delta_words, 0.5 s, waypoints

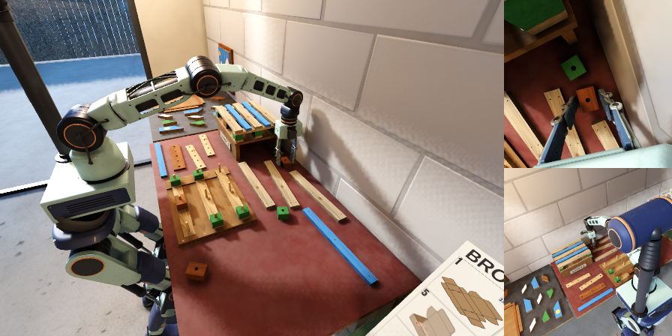R 142 599 892, -1 100 0, 97 0 26, 50. Base. Camera 630, -1 59 81, 100 1 0

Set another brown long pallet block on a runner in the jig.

R down 4 ccw 1 close 40
